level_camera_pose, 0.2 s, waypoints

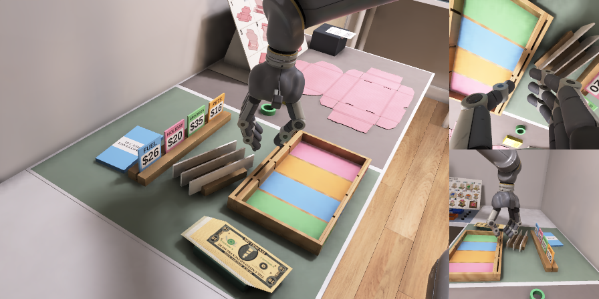R 141 498 720, 0 100 -1, -99 0 15, 26, tips 0 -31 176, 30 18 178, 0 18 178, -30 18 178. Camera 602, 6 60 79, 100 -10 0
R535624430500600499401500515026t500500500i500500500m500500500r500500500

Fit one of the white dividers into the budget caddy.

R529625430500600500404500527014t500512500i500497500m500497500r500497500
